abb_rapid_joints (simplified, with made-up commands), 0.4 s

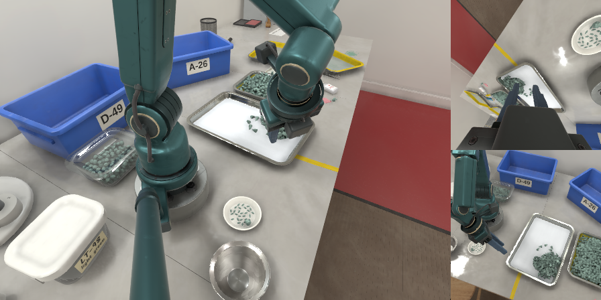R joints 27 4 120 38 59 42, 227 -14 872, 28 45 -85, -96 7 -28, 28. Camera 23 -321 1161, 20 70 -69, 96 -27 0
MoveAbsJ [27.2,4.5,120.2,38.2,59.1,41.5], v10, fine, tool0;
g_MoveTo 28.5;

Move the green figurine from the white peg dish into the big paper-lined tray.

MoveAbsJ [34.9,2.8,127.0,17.4,51.9,36.7], v300, fine, tool0;
g_MoveTo 15.5;
